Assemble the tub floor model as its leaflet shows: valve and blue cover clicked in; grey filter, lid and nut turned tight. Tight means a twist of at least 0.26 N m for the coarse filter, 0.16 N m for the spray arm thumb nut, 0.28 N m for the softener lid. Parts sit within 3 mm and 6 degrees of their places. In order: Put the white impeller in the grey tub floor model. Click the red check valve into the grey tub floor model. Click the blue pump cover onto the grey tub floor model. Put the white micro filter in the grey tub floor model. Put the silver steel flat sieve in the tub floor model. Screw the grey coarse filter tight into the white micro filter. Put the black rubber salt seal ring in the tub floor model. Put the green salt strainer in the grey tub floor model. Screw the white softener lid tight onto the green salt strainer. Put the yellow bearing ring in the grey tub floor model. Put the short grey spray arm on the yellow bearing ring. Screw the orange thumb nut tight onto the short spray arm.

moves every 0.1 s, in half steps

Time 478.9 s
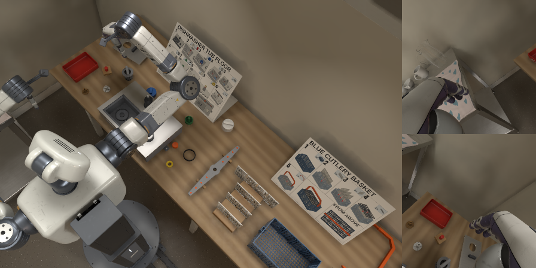C565 R438775468500600500429500570096t515488623i521606624m504606625r487607622l472604602e511783428 L358790414500600500571500430096t515512623i521394624m504394625r487393622l472396602e317773346

hold
B500500498
B501500492
B501500483
B502500473
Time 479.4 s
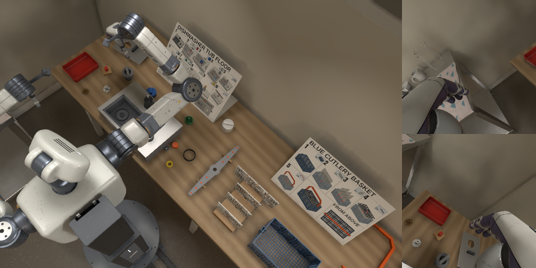C565 R443775468500600500431500573096t515488623i521606624m504606625r487607622l472604602e513783426 L361790417500600500569500427096t515512623i521394624m504394625r487393622l472396602e317772349

B503500465
B504500457
B504500450
B504501443
B505501436
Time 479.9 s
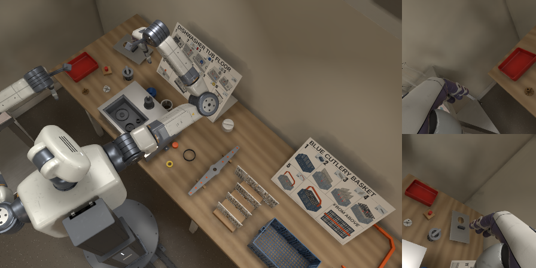C565 R470775464500600500445500584096t515488623i521606624m504606625r487607622l472604602e530783412 L379790429500600500554500416096t515512623i521394624m504394625r487393622l472396602e324772368

B506501431
B506502427
B506502423
B507502420
B507503417
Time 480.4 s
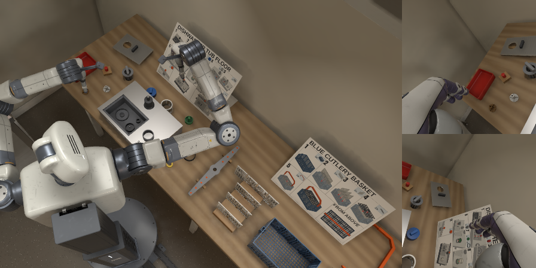C565 R507775448499600500471500596096t515488623i521606624m504606625r487607622l472604602e550783382 L411790439500600500529500404096t515512623i521394624m504394625r487393622l472396602e340772396

B507504416
B506504417
B506504417
B506504420
B505504422
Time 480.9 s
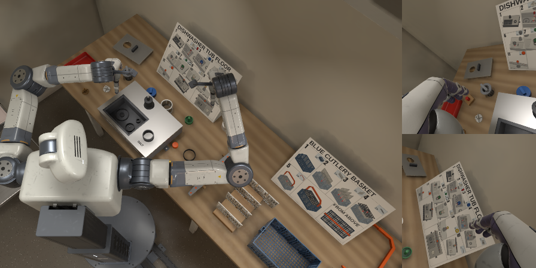C565 R540775419499600500502500600096t515488623i521606624m504606625r487607622l472604602e561783343 L446790440500600500498500400096t515512623i521394624m504394625r487393622l472396602e365772420

B505505424
B504505430
B503504436
B503503441
B502503447
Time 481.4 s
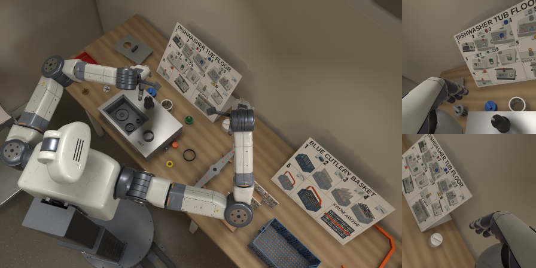C565 R559775388500600500526500597096t515488623i521606624m504606625r487607622l472604602e560783308 L472790432500600500474500403096t515512623i521394624m504394625r487393622l472396602e391772433

B502504455
B502503462
B501502472
B500501480
B500501488
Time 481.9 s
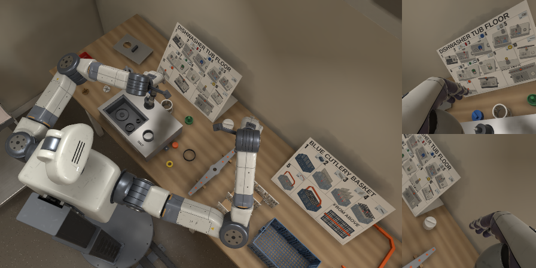C565 R564775373500600500537500593096t515488623i521606624m504606625r487607622l472604602e556783291 L483790426500600500463500407096t515512623i521394624m504394625r487393622l472396602e404772437

hold
hold
hold
hold
hold
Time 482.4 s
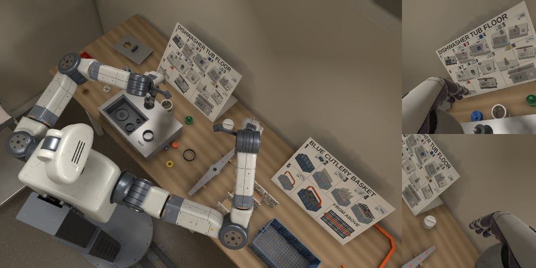C565 R564775372500600500537500593096t515488623i521606624m504606625r487607622l472604602e556783290 L484790426500600500463500407096t515512623i521394624m504394625r487393622l472396602e405773437

hold
E510500
E531501
E560501
E591502
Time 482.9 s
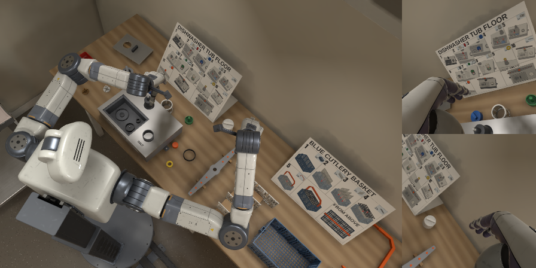C565 R564775372500600500537500593096t515488623i521606624m504606625r487607622l472604602e556783290 L484790426500600500463500407096t515512623i521394624m504394625r487393622l472396602e405773437

E619502
E641502
E656502
E662503
E661503
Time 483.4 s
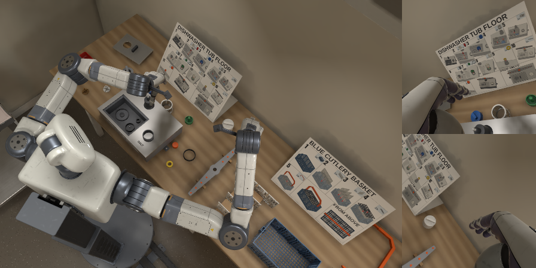C565 R564775372500600500537500593096t515488623i521606624m504606625r487607622l472604602e556783290 L484790426500600500463500407096t515512623i521394624m504394625r487393622l472396602e405773437

E653503
E635502
E611502
E581501
E548501
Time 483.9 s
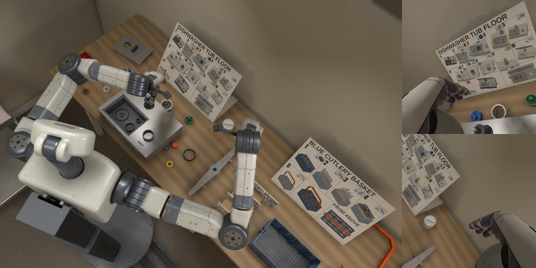C565 R564775372500600500537500593096t515488623i521606624m504606625r487607622l472604602e556783290 L484790426500600500463500407096t515512623i521394624m504394625r487393622l472396602e405773437

hold
hold
hold
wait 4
Lr500502500
Li501500500m501500500r500520501l501508504
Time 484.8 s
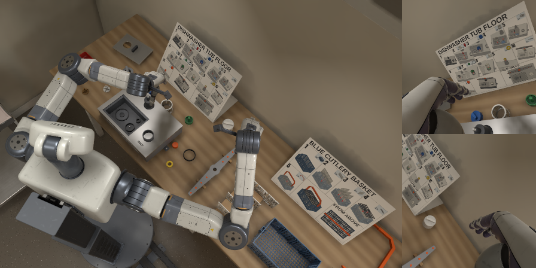C565 R564775372500600500537500593096t515488623i521606624m504606625r487607622l472604602e556783290 L484790425500600500463500407096t515512623i521394624m504394625r487395622l472396602e405773437

Li502500500r501551487l503537506
Li502500500m502500500r502561457l507560486
Lr502539448l506551460
Lr502513465l506523456
Lr501501488l501503473
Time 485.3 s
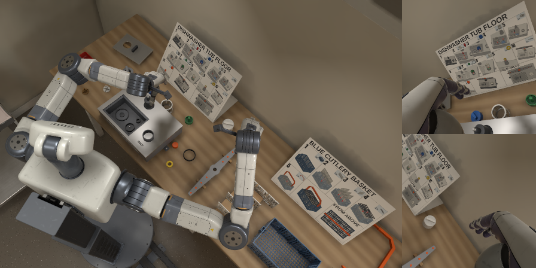C565 R564775372500600500537500593096t515488623i521606624m504606625r487607622l472604602e556783290 L484790425500600500463500407096t515512623i523394624m506394625r490460570l479461566e405773437

Ll500500490
L496502503t500495501i500507501m500506500r500499496l500500496
L478518516500504500500t500488501i500515501m500512500e464492514
L456538531500508500500t500486501i500514501m500512500e425486526
L431556549500510500500t500487500i501511500m500512500e389480531
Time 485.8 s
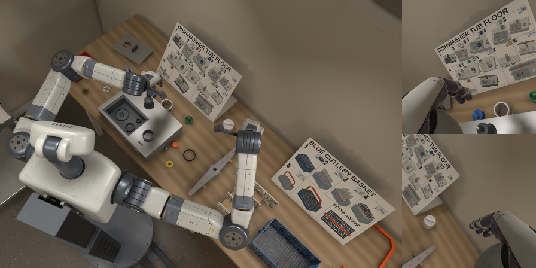C565 R565775372500600500537500593096t515488623i521606624m504606625r487607622l472604602e556783290 L478795429500600500460500409076t515499624i523410626m506406625r490460566l479461560e398771440

L414566558500512500500t500488500i501511500m500512500e375500529
L407574565500514500500t500487500i500510500m500512500e365534527
L407578565498516500500t500488500i500511500m500512500e367554516
L407578565498516500500t500489500i500512500m500512500
L405578565500514500500t500491500i500506500m500512500e370568494
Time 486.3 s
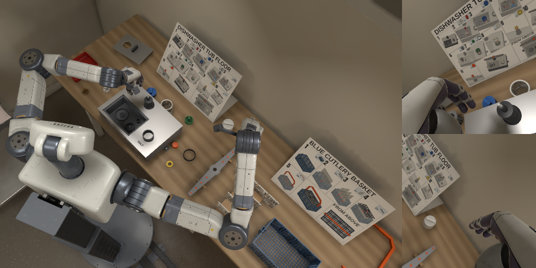C565 R565775372500600500537500593096t515488623i521606624m504606625r487607622l472604602e556783290 L455814446500600500448500414039t515481624i524428626m506426625r490460566l479461560e365779445

L405576565500514500500t500493500i500506500m500505500
L407578565500514500500t500497500m500504500
L407576565500514500500t500501500i500502500m500501500
L407578565500514500500t500494499i499505499m500505499r500500499l500500499
L405578565500516500500t500498500i500500499m500501500r499500500l500499500e397522449
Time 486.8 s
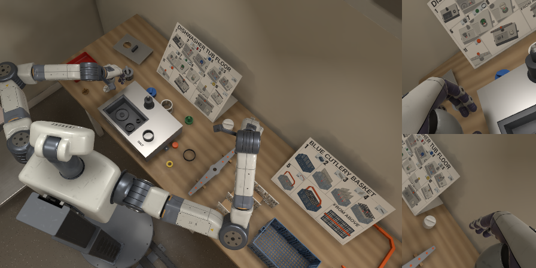C565 R564775372500600500537500593096t515488623i521606624m504606625r487607622l472604602e556783290 L431834462500600500438500422025t515474624i523434625m506433625r490460566l479461559e335792437

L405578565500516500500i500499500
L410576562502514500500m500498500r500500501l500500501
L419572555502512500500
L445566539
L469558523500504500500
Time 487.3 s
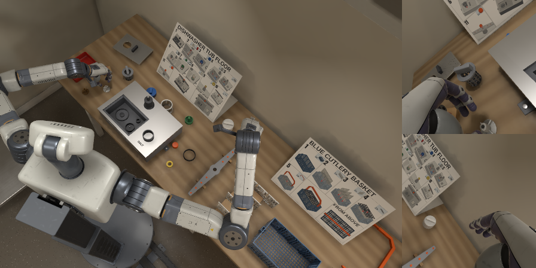C565 R564775372500600500537500593096t515488623i521606624m504606625r487607622l472604602e556783290 L412852475500600500430500428028t515474624i524431626m506432625r490460567l478461560e319796426

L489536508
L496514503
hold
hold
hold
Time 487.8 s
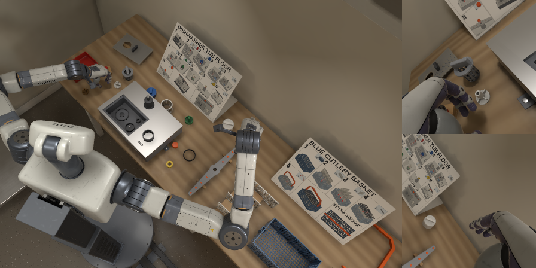C565 R564775372500600500537500593096t515488623i521606624m504606625r487607622l472604602e556783290 L411855475500600500430500429028t515474624i524431626m506432625r490460567l478461560e318797425

L500500500
hold
hold
L507498503500486500500
L517496507500464500500
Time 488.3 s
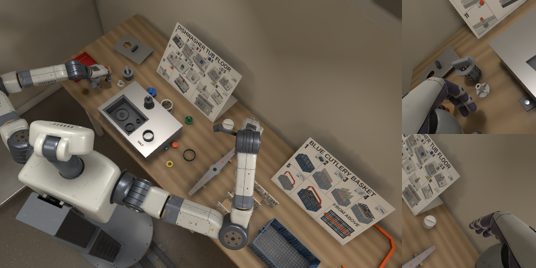C565 R564775372500600500537500593096t515488623i521606624m504606625r487607622l472604602e556783290 L412855476500600500435500424028t515474624i524431626m506432625r490460567l478461560e319798426

L528494514500442500500e541510528
L535496517500426500500e565516539
L540498520500418500500e582522544
L542500520500414500500e596526544
L540500520502412500500e608524542
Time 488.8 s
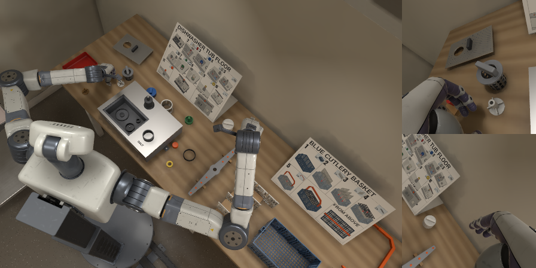C565 R564775372500600500537500593096t515488623i521606624m504606625r487607622l472604602e556783290 L421854480501600499495499400028t515474624i524431626m506432625r490460567l478461560e335802435

L540500520502414502500e611520536
L539500518500416502500e616518529
L539500518500420502500e614514521
L528514514500438500500
L515532508500464500500
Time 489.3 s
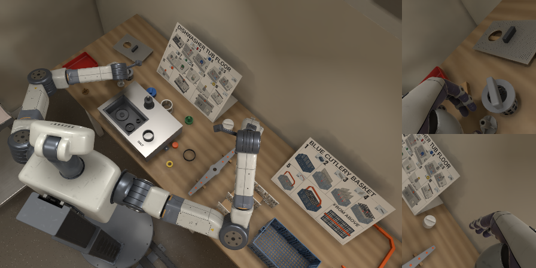C565 R565775372500600500537500593096t515488623i521606624m504606625r487607622l472604602e556783290 L429856485501600500556500417028t515474624i524431626m506432625r490460567l478461560e361807441

L505544503
L500542500
L500532500500500502500
hold
L502504500500500500500
